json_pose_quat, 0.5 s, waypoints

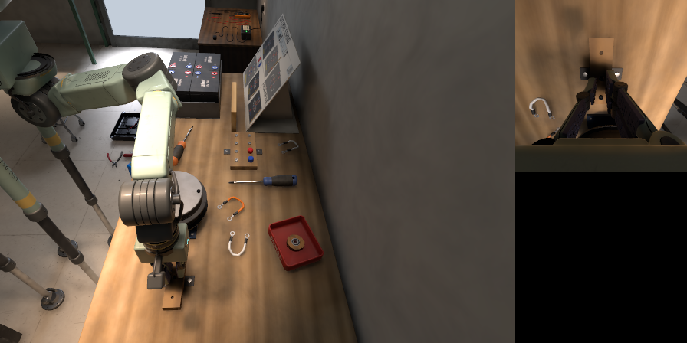R 559 -491 43, 0 0 -100, -99 13 0, 15. Camera 649 -766 636, 18 66 -73, 98 -19 7
{"arm": {"position": [0.559, -0.491, 0.043], "rotation": [0.000, 0.661, -0.751, -0.002], "gripper": 0.015}}

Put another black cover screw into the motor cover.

{"arm": {"position": [0.559, -0.490, 0.039], "rotation": [0.001, 0.661, -0.751, -0.001], "gripper": 0.007}}
